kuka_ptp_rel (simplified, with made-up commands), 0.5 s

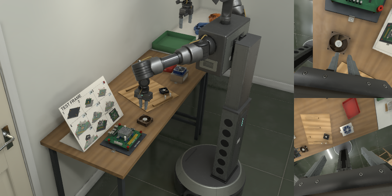R joints 154 11 -121 121 -42 46 -158, 376 -90 490, 0 0 -100, 0 -100 0, 110. L joints 85 71 -116 122 -64 -18 55, 341 440 102, 0 1 -100, 99 12 0, 26. Torso joints 855. Base. Camera -740 1876 1400, 49 -67 -56, -80 -59 1

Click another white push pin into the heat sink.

R: PTP_REL {A1 0.19, A2 0.09, A3 0.07, A4 0.00, A5 -0.03, A6 0.20, A7 0.00}
L: PTP_REL {A1 -1.45, A2 -25.11, A3 0.28, A4 8.22, A5 -5.79, A6 -5.30, A7 32.99}
SET_torso({t1 -1.2})
